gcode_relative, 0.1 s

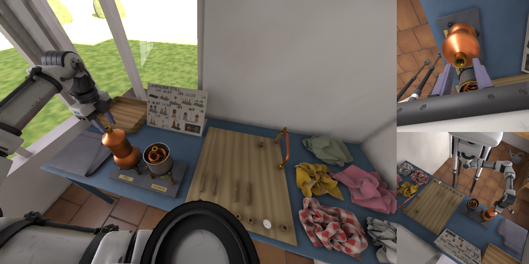R 609 362 338, 0 0 -100, 97 -24 0, 37. Base. Camera 249 2 701, 68 2 -74, 3 -100 0

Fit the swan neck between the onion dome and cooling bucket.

G91 G1 X2.4 Y-21.8 Z-0.6 A0.0 B-0.1 C-0.5 S34.2
